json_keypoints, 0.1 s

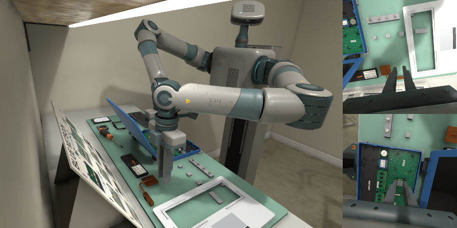R 545 29 33, 0 0 -100, 100 0 0, 23. L 676 279 75, 0 0 -100, -1 100 0, 20. Base. Camera 955 699 462, -54 -77 -34, -83 55 6
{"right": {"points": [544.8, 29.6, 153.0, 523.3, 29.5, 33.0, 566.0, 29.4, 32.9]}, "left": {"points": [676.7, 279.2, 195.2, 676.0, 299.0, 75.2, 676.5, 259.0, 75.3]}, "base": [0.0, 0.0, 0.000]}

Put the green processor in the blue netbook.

{"right": {"points": [544.3, 29.2, 152.1, 534.2, 29.2, 32.1, 554.2, 29.2, 32.0]}, "left": {"points": [676.1, 279.0, 195.9, 675.5, 298.7, 75.9, 675.9, 258.7, 76.0]}, "base": [0.0, 0.1, 0.000]}
